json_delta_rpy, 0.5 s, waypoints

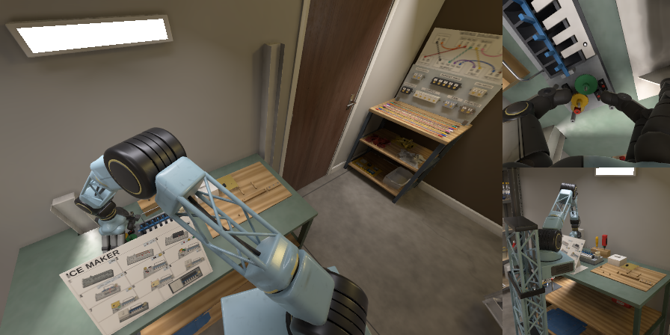R 563 627 102, 3 2 -100, -99 17 -2, 47, tips 0 -36 158, 30 124 157, 0 34 160, -30 125 157. Base. Camera 20 184 927, 71 -17 -69, -24 -97 0

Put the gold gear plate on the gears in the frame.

{"arm": {"position": {"x": -0.1, "y": 0.4, "z": 4.0}, "rotation": {"roll": -0.1, "pitch": 0.1, "yaw": 0.0}, "grip": 0.32, "thumb": {"thumb_x": 0.0, "thumb_y": -3.2, "thumb_z": 3.5}, "index": {"index_x": 0.0, "index_y": -2.0, "index_z": 1.9}, "middle": {"middle_x": 0.0, "middle_y": 3.6, "middle_z": 3.0}, "ring": {"ring_x": 0.0, "ring_y": -2.5, "ring_z": 2.1}}}
